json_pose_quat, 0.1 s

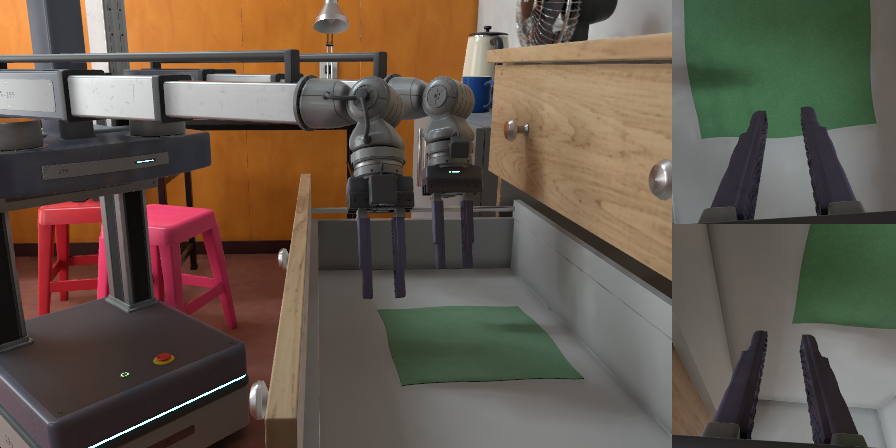R 935 -52 659, 32 -30 -90, 69 73 0, 28. L 923 127 648, 24 -23 -94, -69 -73 0, 28. Camera 1357 -586 922, -66 70 -26, 73 68 0
{"right": {"position": [0.935, -0.052, 0.659], "rotation": [0.208, 0.360, 0.906, -0.082], "gripper": 0.028}, "left": {"position": [0.923, 0.127, 0.648], "rotation": [0.062, 0.916, -0.365, 0.155], "gripper": 0.028}}

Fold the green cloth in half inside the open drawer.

{"right": {"position": [0.935, -0.051, 0.631], "rotation": [0.207, 0.360, 0.906, -0.082]}, "left": {"position": [0.922, 0.127, 0.621]}}
